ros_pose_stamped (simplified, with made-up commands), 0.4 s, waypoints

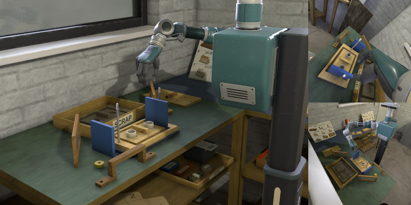R 481 -130 1069, 0 5 -100, 14 99 5, 39, tips 15 20 125, 24 74 125, 6 74 125, -10 40 63, -21 39 59. Base. Camera -316 1100 1486, 50 -80 -33, -85 -53 -1
pose: {position: {x: 0.4812, y: -0.1295, z: 1.0688}, orientation: {x: -0.071, y: -0.997, z: -0.026, w: 0.004}}
gripper: {position: 0.0387}
thumb: {thumb_x: 0.0153, thumb_y: 0.0201, thumb_z: 0.1246}
index: {index_x: 0.0241, index_y: 0.0738, index_z: 0.1254}
middle: {middle_x: 0.0064, middle_y: 0.0737, middle_z: 0.1252}
ring: {ring_x: -0.0100, ring_y: 0.0401, ring_z: 0.0632}
little: {little_x: -0.0212, little_y: 0.0388, little_z: 0.0585}
base: {forward: 0.0000, left: 0.0000, turn_left: 0.000}

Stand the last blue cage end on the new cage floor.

pose: {position: {x: 0.5154, y: 0.0099, z: 1.0418}, orientation: {x: -0.062, y: -0.998, z: -0.016, w: 0.002}}
gripper: {position: 0.0388}
thumb: {thumb_x: 0.0154, thumb_y: 0.0202, thumb_z: 0.1246}
index: {index_x: 0.0241, index_y: 0.0740, index_z: 0.1253}
middle: {middle_x: 0.0064, middle_y: 0.0738, middle_z: 0.1252}
ring: {ring_x: -0.0100, ring_y: 0.0400, ring_z: 0.0658}
little: {little_x: -0.0208, little_y: 0.0389, little_z: 0.0590}
